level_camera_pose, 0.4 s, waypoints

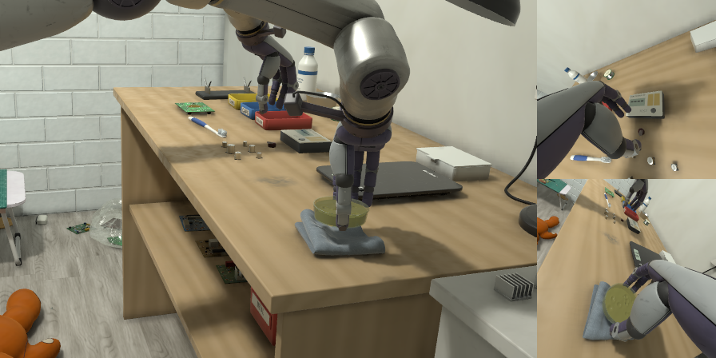R 124 316 871, 0 100 0, 15 0 99, 72, tips 16 8 137, 27 97 138, 5 96 138, -15 92 134. L 27 273 1350, -1 100 -2, -59 -2 -81, 55, tips 17 -16 137, 26 -87 138, 6 -87 138, -15 -88 134. Camera 368, 2 31 95, 100 -6 0
R531579468500600500515500599072t500500500i500500500m500500500r500500500 L507568588499600498441498419055t500500500i500500500m500500500r500500500

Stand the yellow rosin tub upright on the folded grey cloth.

R531581468500600500515500599058t500509500i499494500m500497500
